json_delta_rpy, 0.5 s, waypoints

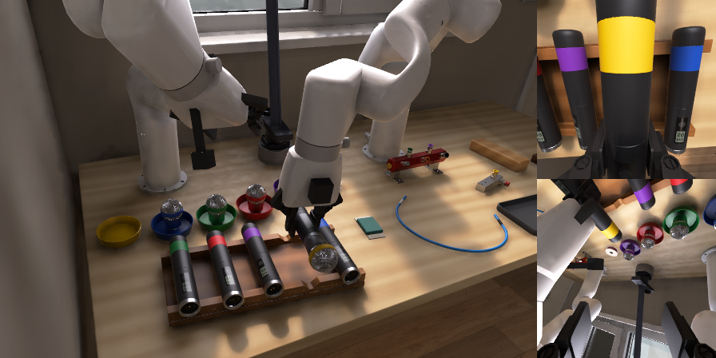R 411 -221 304, -46 51 -73, -52 -82 -24, 72. L 464 -103 123, -4 -6 -100, 6 100 -6, 34. Camera 1023 -362 585, -81 27 -52, 30 95 4

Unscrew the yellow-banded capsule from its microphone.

{"right": {"position": {"x": -7.1, "y": 7.4, "z": -11.2}, "rotation": {"roll": -39.0, "pitch": 15.5, "yaw": -53.1}}, "left": {"position": {"x": -55.3, "y": -6.1, "z": 42.2}, "rotation": {"roll": 0.3, "pitch": -23.3, "yaw": -16.6}, "grip": 0.00}}
